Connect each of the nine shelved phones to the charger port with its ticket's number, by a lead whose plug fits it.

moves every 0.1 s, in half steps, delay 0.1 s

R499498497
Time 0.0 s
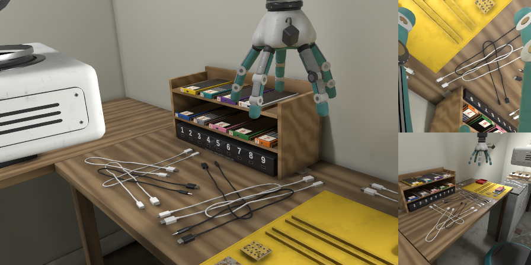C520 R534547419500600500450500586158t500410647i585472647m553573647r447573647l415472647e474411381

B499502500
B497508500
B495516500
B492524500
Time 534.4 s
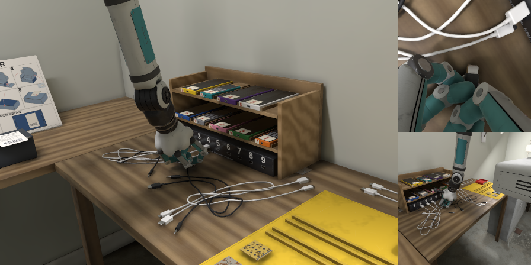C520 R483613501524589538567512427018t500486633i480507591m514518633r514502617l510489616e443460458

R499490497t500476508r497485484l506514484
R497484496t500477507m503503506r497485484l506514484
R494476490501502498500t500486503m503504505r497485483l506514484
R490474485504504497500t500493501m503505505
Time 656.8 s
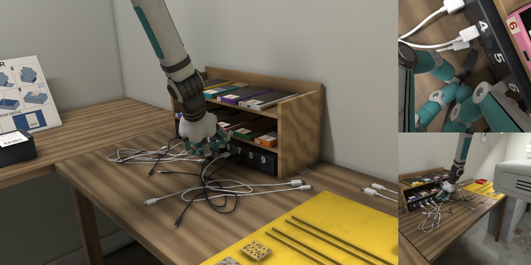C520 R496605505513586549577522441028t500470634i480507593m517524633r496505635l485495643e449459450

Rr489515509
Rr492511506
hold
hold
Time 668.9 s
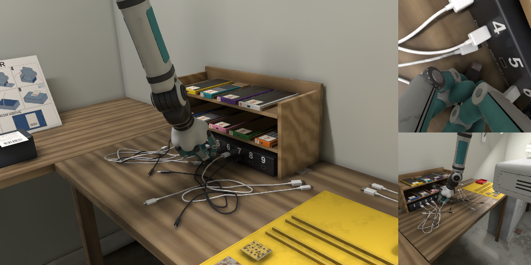C520 R494610507526585547576512436013t500494642i479507591m512517649r516500616l512490616e447462455

Rt500504498r499495496
R499496497t500505497
Rt500504498l502504496
Rt500503498r499495496
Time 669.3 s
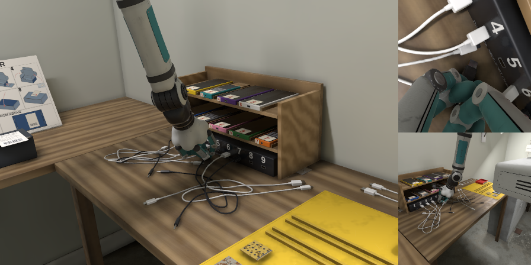C520 R494610507526585547576513436008t500495641i479507591m510513648r516500616l511490617e447462455

Rt500496501m501502500
Rr499495496l502504496
Rt500496501
Rt500496501m502502500
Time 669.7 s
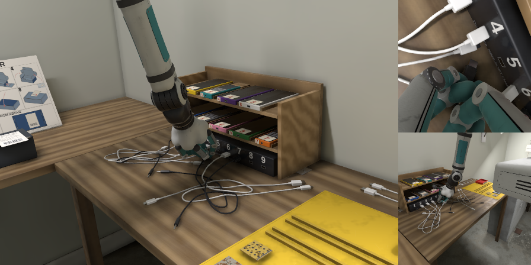C520 R494610507526585547576513436012t500492642i479507591m510515647r516500616l511490617e447462455

Rt500496501
Rt500496501m502502500
Rt500496501
Rt500496501m500501499
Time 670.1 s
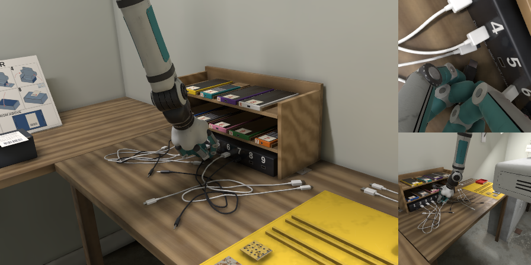C520 R494610507526585547576513436017t500487643i479507591m512516647r516500616l511490617e447462455

Rt500496501m500500499
Rt500496501
Rt500496501
Rt500496500
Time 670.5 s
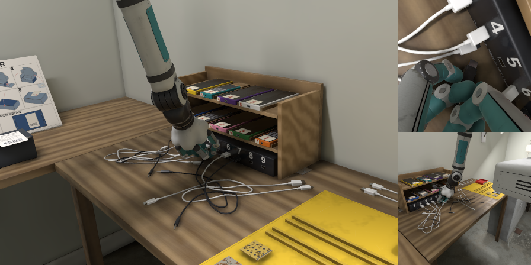C520 R494610507526585547576513436020t500482644i479507591m512516646r516500616l511490617e447462455

Rt500496500
R500500500500498500500t500496500
R504504500500490500500t500496500
R506510501500484500500t500496500
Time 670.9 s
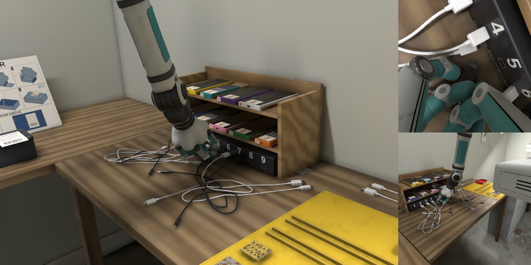C520 R494610507524585547578512438023t500477644i479507591m512516646r516500616l511490617e448463454

R504508500500488500500t500498500
Rt500500499
Rt500502499
Rt500502499
Rt500506499m499498500
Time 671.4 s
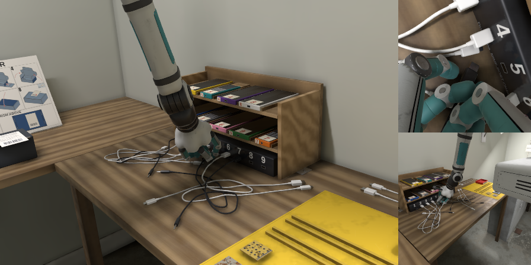C520 R495612507521585548581512443024t500476643i479507591m512516646r516500616l511490617e449464454

Rt500502502
Rt500502502
Rt500502502m498498500
Rt500502502
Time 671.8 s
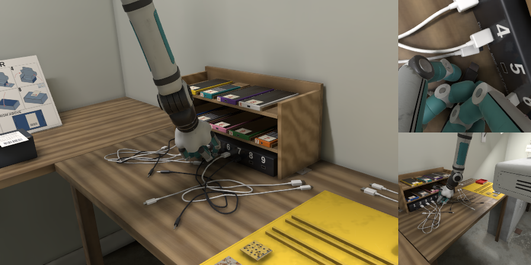C520 R495612507522585548581512442020t500480645i479507591m511515646r516500616l511490617e449464454

Rt500502501m498498500
Rt500502501
Rt500503501m499498500
Rt500504500m499498500
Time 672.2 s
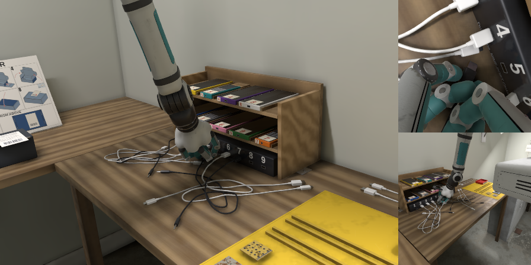C520 R495612507522585548581512442017t500482646i479507591m510513647r516500616l511490617e449464454

Rt500505499m499498500
Rt500507498
Rt500508496
Rt500508496m499498500
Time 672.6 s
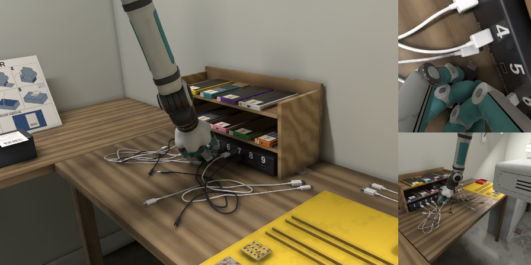C520 R495611507521585549581512443015t500486647i479507591m509513648r516500616l511490617e449464454

Rt500508496
Rt500508496
Rt500508496
Rt500508496
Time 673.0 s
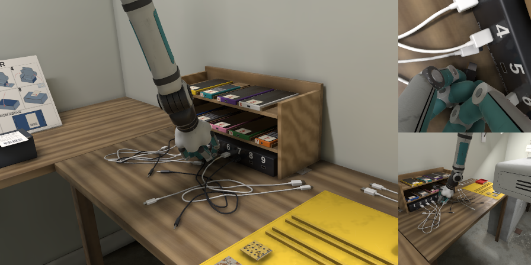C520 R495611507522585548581512443013t500490645i479507591m511515649r516500616l511490617e449464454

R499500497t500507497
R496500491500502500500t500505497
R490500485500504500500
R481500476500506500500
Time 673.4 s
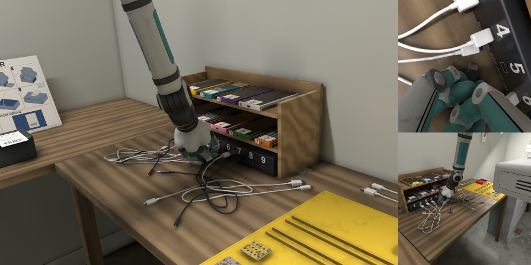C520 R494611506522585548580512442014t500491645i479507591m512516650r516501616l511490617e448464454

R476498469500508500500
R473498467500510500500t500499500
R475500468502510501500t500497500
R480500475502510501500t500496501
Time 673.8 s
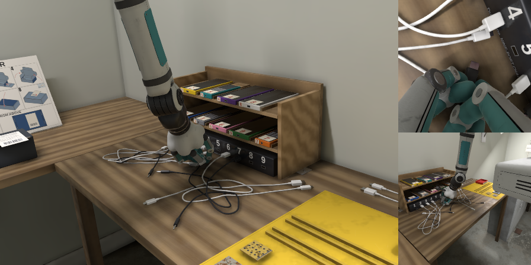C520 R489611500525585547577512437014t500491645i479507591m512515650r516500616l511490617e448461453

R488498484500510500500
R499498502500508500500t500502499
R508500514500506500500t500506497
R512500516
